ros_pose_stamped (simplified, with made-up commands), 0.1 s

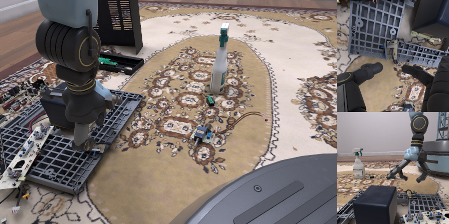R 654 134 103, 20 2 -98, 80 -58 16, 46, tips 0 -37 161, 30 123 159, 0 32 160, -30 124 157. Camera 172 140 523, 70 -34 -63, -46 -89 -3
pose: {position: {x: 0.6543, y: 0.1339, z: 0.1032}, orientation: {x: 0.882, y: 0.459, z: 0.096, w: 0.038}}
gripper: {position: 0.0456}
thumb: {thumb_x: 0.0000, thumb_y: -0.0368, thumb_z: 0.1607}
index: {index_x: 0.0303, index_y: 0.1229, index_z: 0.1587}
middle: {middle_x: 0.0000, middle_y: 0.0321, middle_z: 0.1604}
ring: {ring_x: -0.0303, ring_y: 0.1245, ring_z: 0.1570}

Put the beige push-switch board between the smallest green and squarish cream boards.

pose: {position: {x: 0.6595, y: 0.1530, z: 0.0933}, orientation: {x: 0.890, y: 0.443, z: 0.099, w: 0.037}}
gripper: {position: 0.0409}
thumb: {thumb_x: 0.0000, thumb_y: -0.0386, thumb_z: 0.1642}
index: {index_x: 0.0303, index_y: 0.1235, index_z: 0.1580}
middle: {middle_x: 0.0000, middle_y: 0.0278, middle_z: 0.1584}
ring: {ring_x: -0.0303, ring_y: 0.1225, ring_z: 0.1584}
